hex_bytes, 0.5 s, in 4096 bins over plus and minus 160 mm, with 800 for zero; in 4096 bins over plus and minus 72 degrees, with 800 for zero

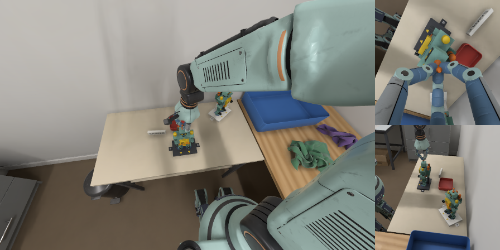R -15 463 286, -13 99 1, -21 -4 98, 0, tips 0 -7 146, 9 6 147, -1 2 144. Base. Camera 705, 0 85 53, 100 0 0

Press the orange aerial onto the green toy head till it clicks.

7EA80182D817807803FFF800800800800800800800800800800800800
